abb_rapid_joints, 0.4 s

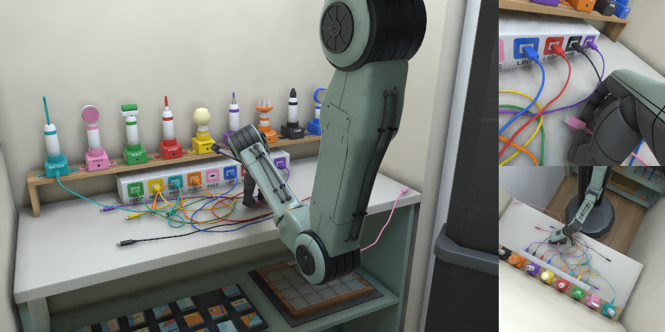R joints 29 4 114 -29 -92 61, 473 -313 5, 19 -2 -98, -7 -100 0, 10, tips 22 36 129, 23 77 131, 8 52 90, -13 48 80. Torso joints 664. Base. Camera -130 632 533, 52 -78 -35, -84 -55 -2
MoveAbsJ [28.7,4.3,114.5,-29.0,-91.9,61.2], vmax, fine, tool0;
g_MoveTo 9.9;
Set_thumb [22.4,35.7,128.7];
Set_index [23.3,77.2,130.7];
Set_middle [8.4,52.2,89.9];
Set_ring [-13.5,48.4,79.5];
Set_torso [664.1];
Set_base [0.0,0.0,0.0];

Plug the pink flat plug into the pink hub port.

MoveAbsJ [28.7,3.7,113.2,-29.0,-90.2,62.0], vmax, fine, tool0;
g_MoveTo 10.1;
Set_thumb [22.2,35.8,129.0];
Set_index [23.3,77.3,130.8];
Set_middle [8.3,52.2,90.0];
Set_ring [-13.4,48.5,79.1];
Set_base [0.1,0.0,0.0];
